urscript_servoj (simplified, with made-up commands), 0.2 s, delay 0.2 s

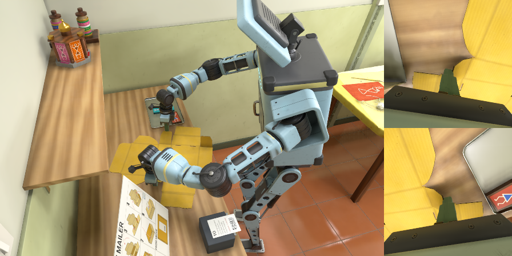R joints 76 17 -80 62 72 -77 45, 544 -102 49, 0 10 -100, 0 -100 -10, 0. L joints 72 35 -74 69 73 -78 33, 541 256 48, 0 -10 -100, 1 -100 10, 0. Torso joints 505. Base. Camera 297 1010 1095, 7 -74 -67, -100 -9 0
right: servoj([1.3198, 0.2888, -1.4017, 1.0908, 1.2521, -1.3444, 0.7852])
right: rq_move(255)
left: servoj([1.2522, 0.6038, -1.2920, 1.2058, 1.2786, -1.3570, 0.5725])
left: rq_move(255)
set_torso([0.505])
set_base([0.000, 0.000, 0.0000])

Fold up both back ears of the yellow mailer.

right: servoj([1.3193, 0.2680, -1.3466, 1.1174, 1.2938, -1.3289, 0.7971])
left: servoj([1.2478, 0.5923, -1.2356, 1.2485, 1.3465, -1.3533, 0.5868])
left: rq_move(254)
